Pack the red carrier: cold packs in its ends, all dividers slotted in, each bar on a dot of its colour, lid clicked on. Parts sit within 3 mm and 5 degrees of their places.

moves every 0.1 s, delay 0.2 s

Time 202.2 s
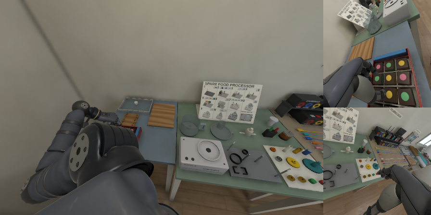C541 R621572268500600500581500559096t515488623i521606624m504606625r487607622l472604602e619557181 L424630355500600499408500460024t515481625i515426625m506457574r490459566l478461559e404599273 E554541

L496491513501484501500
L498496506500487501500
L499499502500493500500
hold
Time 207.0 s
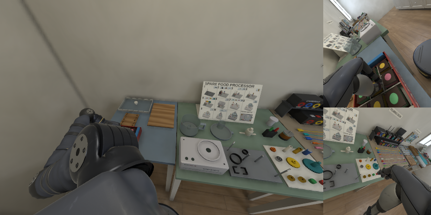C541 R621572268500600500581500559096t515488623i521606624m504606625r487607622l472604602e619557181 L429644344514599498402514512000t514461625i518450625m506457573r490460565l479461559e405601274 E554541

L477497505501500507500
L477501505501500506500
L483504504501500506500
L491503502
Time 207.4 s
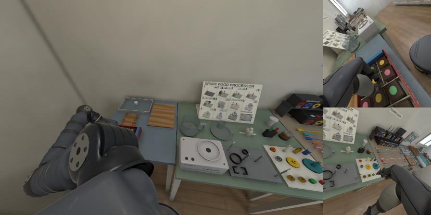C541 R621572268500600500581500559096t515488623i521606624m504606625r487607622l472604602e619557181 L421642345504600499401505512000t514461625i518450625m506457573r490460565l479461559e402597276 E554541

L497501501
Lt500497499
Li500498500
hold
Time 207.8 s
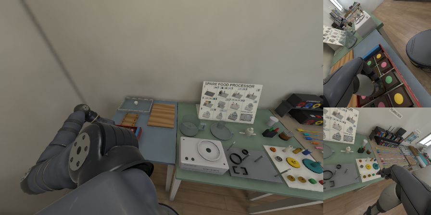C541 R621572268500600500581500559096t515488623i521606624m504606625r487607622l472604602e619557181 L417643346500600500401500512000t514461625i518450625m506457573r490460565l479461559e402596276 E554541

hold
Li500499500
L501503500
L501507500
L501509500i500498500
L500507500
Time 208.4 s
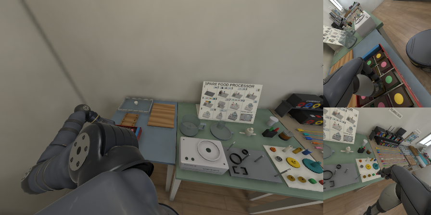C541 R621572268500600500581500559096t515488623i521606624m504606625r487607622l472604602e619557181 L418644346500600500401500512000t514461625i518450625m506457573r490460565l479461559e402597276 E554541

L500504500
L500502499
L500501498
L499501498
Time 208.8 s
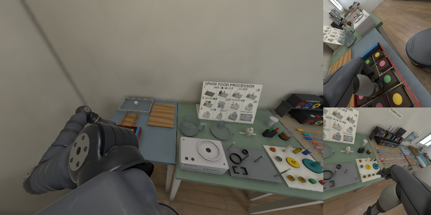C541 R621572268500600500581500559096t515488623i521606624m504606625r487607622l472604602e619557182 L418646346500600500401500512000t514461625i518450625m506457573r490460565l479461559e403598276 E554541

L499501498
hold
L500500499
L500497500
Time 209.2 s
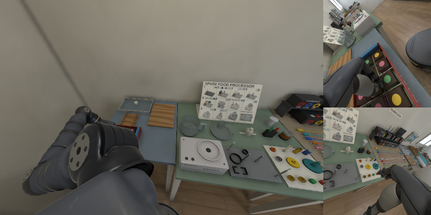C541 R621572268500600500581500559096t515488623i521606624m504606625r487607622l472604602e619557181 L418646346500600500401500512000t514461625i518450625m506457573r490460565l479461559e403598276 E554541

hold
L500498501
hold
hold
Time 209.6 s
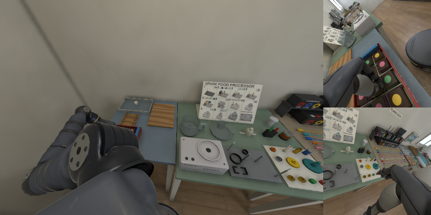C541 R621572268500600500581500559096t515488623i521606624m504606625r487607622l472604602e619557181 L418645346500600500401500512000t514461625i518450625m506457573r490460565l479461559e403597275 E554541

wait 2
L500499500
L500497500500499500500
L500494501500493500500
L500491503500486500500
L502488506500483500500
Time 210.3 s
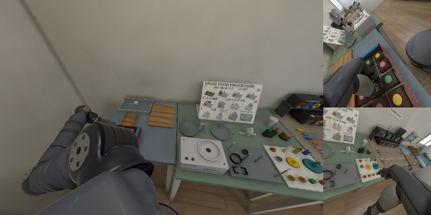C541 R621572268500600500581500559096t515488623i521606624m504606625r487607622l472604602e619557181 L418644346500600500401500510000t514461625i518450625m506457573r490460565l479461559e403597275 E554541

L503485509500482500500
L503483513500482500500
L504481517500482500500
L505479521500482500500
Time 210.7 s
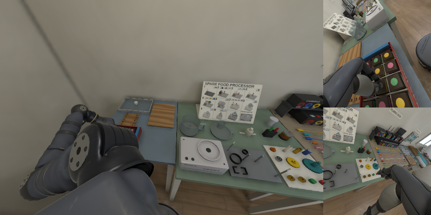C541 R621572268500600500581500559096t515488623i521606624m504606625r487607622l472604602e619557181 L419639348500600500401500488000t514461625i518450625m506457573r490460565l479461559e403598273 E554541

L505478523500482500500
L505480520500483500500
L504484515500483500500
L502490509501484500500
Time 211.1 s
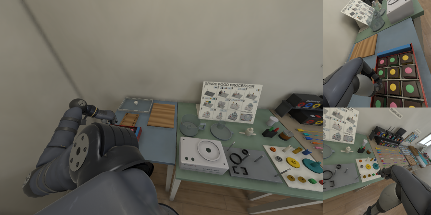C541 R621572268500600500581500559096t515488623i521606624m504606625r487607622l472604602e619557181 L421629358500600500409500458000t514461625i518450625m506457573r490460565l479461559e403598276 E554541

L501495504501487500500
L500499501500492500500
hold
L500500500
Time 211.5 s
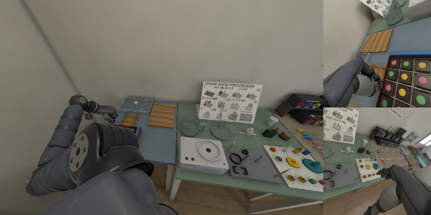C541 R621572268500600500581500559096t515488623i521606624m504606625r487607622l472604602e619557181 L421625362500600500421500439000t514461625i518450625m506457573r490460565l479461559e404599275 E554541

hold
hold
hold
hold
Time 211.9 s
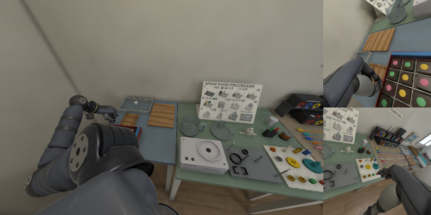C541 R621572268500600500581500559096t515488623i521606624m504606625r487607622l472604602e619557181 L421625362500600500421500438000t514461625i518450625m506457573r490460565l479461559e404599275 E554541

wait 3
L498503496499496501500
L496507492499491501500
L494510488498487501500
L492511486498485501500
L491512485498485502500
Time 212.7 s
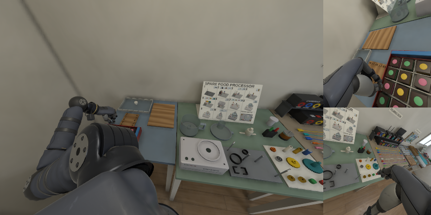C541 R621572268500600500581500559096t515488623i521606624m504606625r487607622l472604602e619557181 L421627360499600499426499433000t514461625i518450625m506457573r490460565l479461559e405600272 E554541

L491514484498485502500
L490516482497485501500i500497500
L489517480497485501500
L489517481498484502500
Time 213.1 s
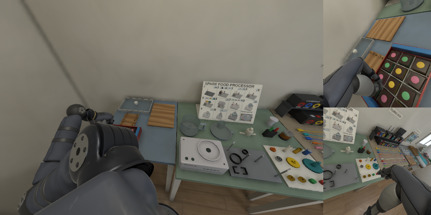C541 R621572268500600500581500559096t515488623i521606624m504606625r487607622l472604602e619557181 L416633353498600495445494416000t514461625i518450625m506457573r490460565l479461559e409603259 E554541

L491515484498483502500i500498500
L493512488497484501500
L495509492497484501500m500500499
L497506495498486502500
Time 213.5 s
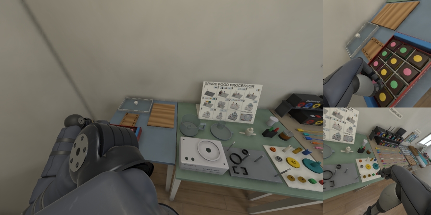C541 R621572268500600500581500559096t515488623i521606624m504606625r487607622l472604602e619557182 L412640345498599490468490406000t514461625i518450625m506457573r490460565l479461559e415606251 E554541

L498504497498489502500
L499502499499493501500
hold
hold
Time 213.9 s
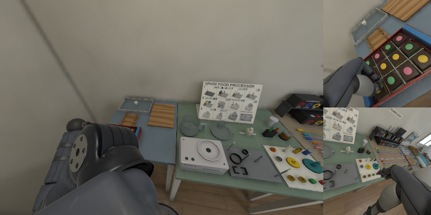C541 R621572268500600500581500559096t515488623i521606624m504606625r487607622l472604602e619557181 L410643342498599486487486402000t514461625i518450625m506457572r490460565l479461559e417608249 E554541

hold
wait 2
L501504500
L501508500
L501507500
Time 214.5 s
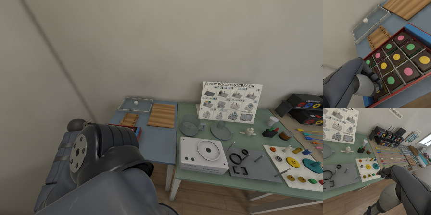C541 R621572268500600500581500559096t515488623i521606624m504606625r487607622l472604602e619557181 L411643343498599487488486402000t514461625i518450625m506457572r490460565l479461559e418608249 E554541

L500505500
L500503500
L501501500
L502501500
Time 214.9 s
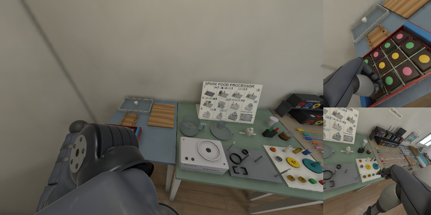C541 R621572268500600500581500559096t515488623i521606624m504606625r487607622l472604602e619557181 L411646343498599487488487402000t514461625i518450625m506457572r490460565l479461559e419609249 E554541

hold
L502501500
L502500500
L502500500m500500501
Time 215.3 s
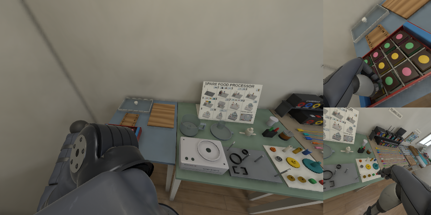C541 R621572268500600500581500559096t515488623i521606624m504606625r487607622l472604602e619557181 L412646343498599487488487402000t514461625i518450625m506457572r490460565l479461559e419609249 E554541

hold
L500498501
L499496501
hold
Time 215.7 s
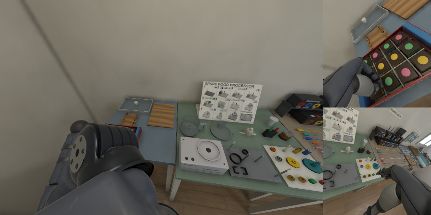C541 R621572268500600500581500559096t515488623i521606624m504606625r487607622l472604602e619557181 L412646343498599487488486402000t514461625i518450625m506457573r490460565l479461559e419609249 E554541

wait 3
L500499500
L502495499
L507491498
L516491497
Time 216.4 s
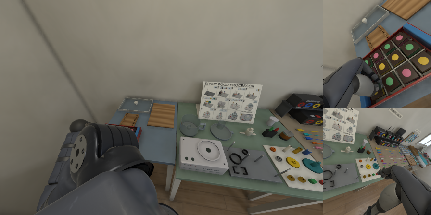C541 R621572268500600500581500559096t515488623i521606624m504606625r487607622l472604602e619557181 L412645343498599487488486402000t514461625i518450625m506457573r490460565l479461559e418609249 E554541

L525493495
L533497494e512509496
L537501493e515511496
L535502494e514510496
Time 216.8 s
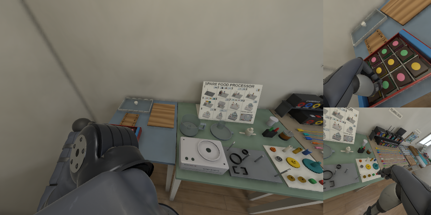C541 R621572268500600500581500559096t515488623i521606624m504606625r487607622l472604602e619557181 L420641341498599487488487402000t514461625i518450625m506457573r490460565l479461559e421610247 E554541

L529503494
L520504496e506502497
L512503498e499498498
L505502499
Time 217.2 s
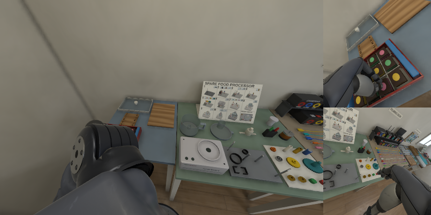C541 R621572268500600500581500559096t515488623i521606624m504606625r487607622l472604602e619557182 L435642339498599487488487402000t514461625i518450625m506457573r490460565l479461559e426613246 E554541

hold
hold
hold
hold
L500504500e497497499
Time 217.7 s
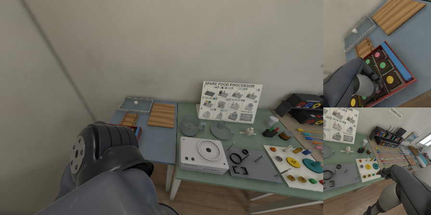C541 R621572268500600500581500559096t515488623i521606624m504606625r487607622l472604602e619557181 L437642338498599487488487402000t514461625i518450625m506457573r490460565l479461559e426613245 E554541

L501508500e495495498
L501508500e494494498
L500505500e494494499
L499503500
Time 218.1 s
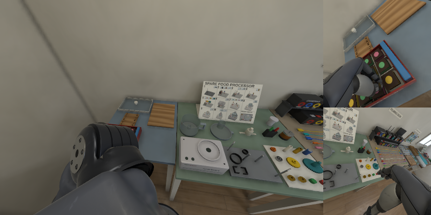C541 R621572268500600500581500559096t515488623i521606624m504606625r487607622l472604602e619557182 L437645338498599486488486402000t514461625i518450625m506457573r490460565l479461559e424611244 E554541

hold
L498501501
L498500502
L498500503
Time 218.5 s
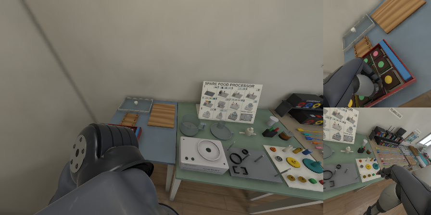C541 R621572268500600500581500559096t515488623i521606624m504606625r487607622l472604602e619557182 L437646339498599487488487402000t514461625i518450625m506457573r490460565l479461559e423610244 E554541

L499500503
hold
hold
L500498500
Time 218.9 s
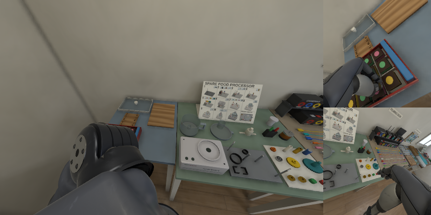C541 R621572268500600500581500559096t515488623i521606624m504606625r487607622l472604602e619557181 L436646339498599487488486402000t514461625i518450625m506457573r490460565l479461559e422610245 E554541

L501496500
L501496500
hold
hold
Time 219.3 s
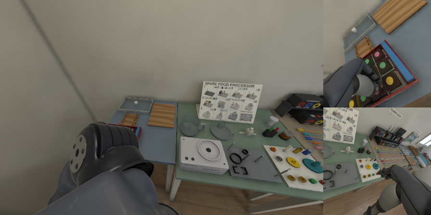C541 R621572268500600500581500559096t515488623i521606624m504606625r487607622l472604602e619557182 L436644340498599487488487402000t514461625i518450625m506457573r490460565l479461559e422610246 E554541

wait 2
L499499500500501499500
L499496501500507499500
L498492503502513499500
L494488508503516499500
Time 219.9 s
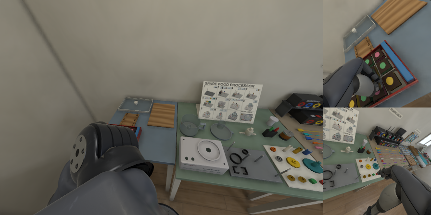C541 R621572268500600500581500559096t515488623i521606624m504606625r487607622l472604602e619557181 L436644340498599487486487402000t514461625i518450625m506457573r490460565l479461559e420609246 E554541

L490485514503517498500
L487482520503518498500
L484480525503518498500e478487529
L481478529503518498500e487497536
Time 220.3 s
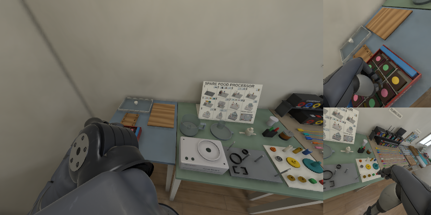C541 R621572268500600500581500559096t515488623i521606624m504606625r487607622l472604602e619557182 L434639343497600490465490407000t514461625i518450625m506457573r490460565l479461559e414604249 E554541

L480477530503518498500e490498540
L483480526503518498500e488492536
L487485520503518499500e489489529
L491491513503516499500
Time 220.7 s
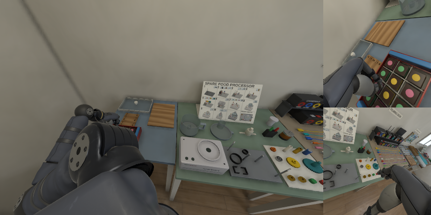C541 R621572268500600500581500559096t515488623i521606624m504606625r487607622l472604602e619557181 L426630355499600496440496420000t514461625i518450625m506457573r490460565l479461559e406601264 E554541

L495495506502513499500
L498498502501508500500
hold
hold
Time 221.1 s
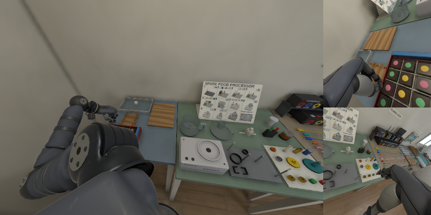C541 R621572268500600500581500559096t515488623i521606624m504606625r487607622l472604602e619557181 L422625362500600500422500438000t514461625i518450625m506457573r490460565l479461559e402597274 E554541

hold
hold
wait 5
L502503495500496500500
L505506490500492500500
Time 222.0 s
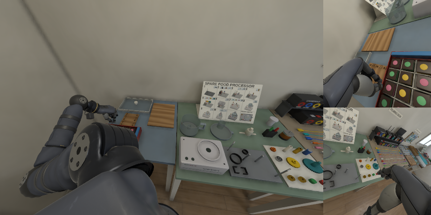C541 R621572268500600500581500559096t515488623i521606624m504606625r487607622l472604602e619557181 L422625362500600500421500439000t514461625i518450625m506457573r490460565l479461559e402597274 E554541

L508509486500488500500
L511511483500485500500
L512512481500483500500
L512512480500483500500
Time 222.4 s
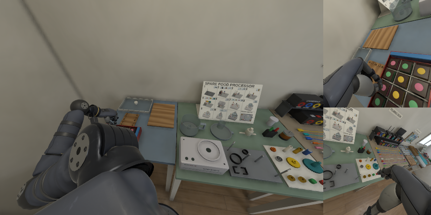C541 R621572268500600500581500559096t515488623i521606624m504606625r487607622l472604602e619557181 L424628357500600500431500428000t514461625i518450625m506457573r490460565l479461559e405600268 E554541

L512513479500485500500
L513515477500486500500
L514517476500485500500
L514517477500484500500e526507466
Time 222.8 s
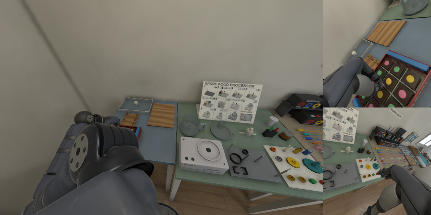C541 R621572268500600500581500559096t515488623i521606624m504606625r487607622l472604602e619557181 L430634348500600500451500413000t514461625i518450625m506457573r490460565l479461559e412605254 E554541

L512514480500483500500e519500470
L508511485500484500500e514497476
L504508491500486500500e508496484
L502505496500488500500e502496491
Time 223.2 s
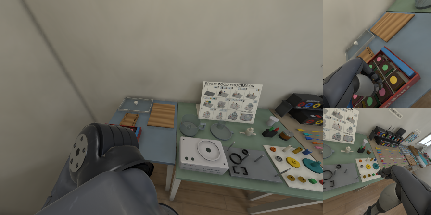C541 R621572268500600500581500559096t515488623i521606624m504606625r487607622l472604602e619557182 L435641338500600500477500403000t514461625i518450625m506457573r490460565l479461559e424608238 E554541

L501502499500493500500e500498496
hold
hold
hold
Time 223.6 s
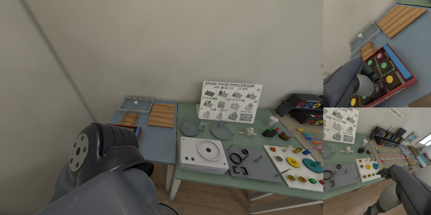C541 R621572268500600500581500559096t515488623i521606624m504606625r487607622l472604602e619557181 L436642337500600500488500401000t514461625i518450625m506457573r490460565l479461559e425606235 E554541

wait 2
L501504501e498498500
L501509501e496496499
L500509500e495495499
L500505500e494495499
L501502500e493494500
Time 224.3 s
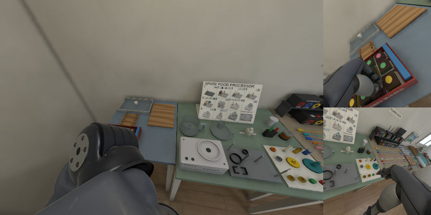C541 R621572268500600500581500559096t515488623i521606624m504606625r487607622l472604602e619557181 L436645337500600500488500401000t514461625i518450625m506457573r490460565l479461559e424605235 E554541

Le493494500
L502501500t501497499e493494500
L503501500e494494500
Le496496500
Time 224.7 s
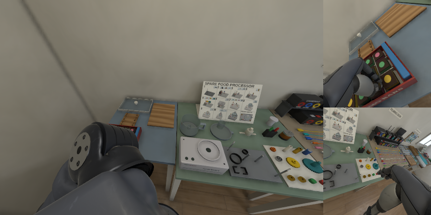C541 R621572268500600500581500559096t515488623i521606624m504606625r487607622l472604602e619557182 L437646338500600500488500401000t514461624i518450625m506457573r490460565l479461559e420602235 E554541

Li500499500m500500499
L500498500t501496499
L499496500t501495499i499500500r500500499e492493501
Ll500500499
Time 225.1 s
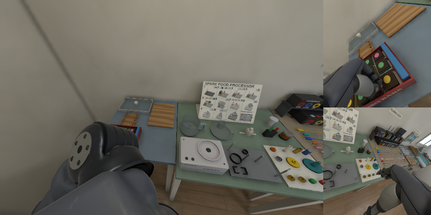C541 R621572268500600500581500559096t515488623i521606624m504606625r487607622l472604602e619557182 L437646337500600500488500401000t514461624i518450625m506457573r490460565l479461559e419601235 E554541

Lt501494499i500501500
Lt501493498i500504498m500500498r500500499l500500499
Lm500500497r500499498l501499498
Li500505498r500499498
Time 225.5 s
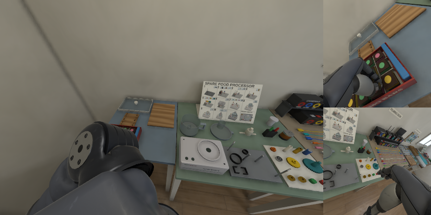C541 R621572268500600500581500559096t515488623i521606624m504606625r487607622l472604602e619557181 L437645337500600500488500401000t514460624i517449626m506457572r490460564l478461558e417599235 E554541

L500498500t502494499m500500498r500499498e496495501
L500497500500501500500l500500499e491491502
L499497500500507500500r500500499e486486503
L500497500500514500500t501495498r500500499e486487504
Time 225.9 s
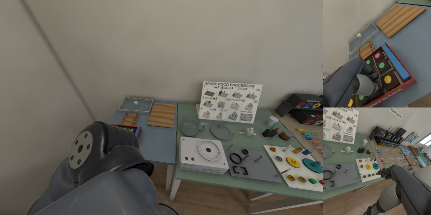C541 R621572268500600500581500559096t515488623i521606624m504606625r487607622l472604602e619557181 L437644337500600500488500401000t514458624i516448626m506457569r490459562l479460556e415598236 E554541

L499497499500517500500e490491504
L499496500500517500500i501505498e492494504
L498497500500517500500e494496505
L498498499500517499500i501504499e496499506
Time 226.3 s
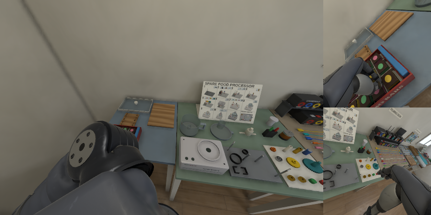C541 R621572268500600500581500559096t515488623i521606624m504606625r487607622l472604602e619557181 L437643337500600500471500404000t514458624i516448626m506457569r490459561l479460555e411594237 E554541

L498498499500517499500t501496499e497502506
L498497499500518500500e498504507
L497498498500518500500e500506508
L496499498500517500500t501496498e501507509
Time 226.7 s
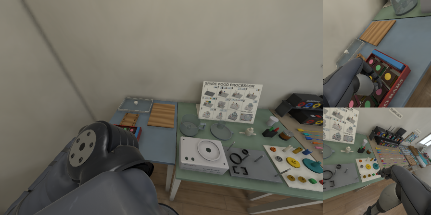C541 R621572268500600500581500559096t515488623i521606624m504606625r487607622l472604602e619557181 L436642337500600500447500415000t514458624i517447626m506457569r490459561l479460555e409593240 E554541

L496499498500517500500e501508510
L496500497500518500500e500508511
L495500497500518500500e497503511
L495500497500517500500e497503512
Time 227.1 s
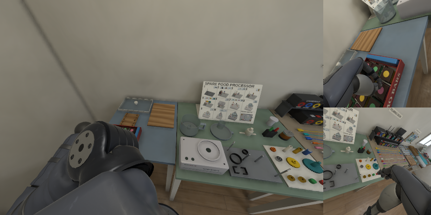C541 R621572268500600500581500559096t515488623i521606624m504606625r487607622l472604602e619557181 L435641336500600500424500435000t514459624i517448626m506457569r490459561l479460555e409597245 E554541

L494500497500517500500e499506513
L494501497499517500500t501496499e496502513
L494501497499517501500e492496513
L495501497500518501500i501503499
